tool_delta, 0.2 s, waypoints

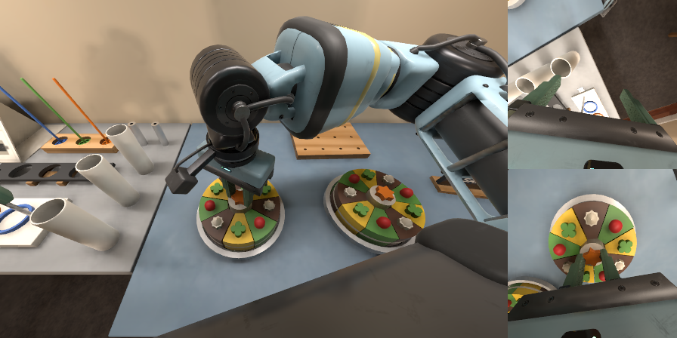R -29 292 177, -1 100 0, -87 -1 50, 30. L -363 185 67, 1 100 -1, -62 0 -79, 110. Base. Head -16 50. Camera 379, 0 77 64, 100 0 0

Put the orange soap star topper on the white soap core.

R500500501500500500510 L500500500
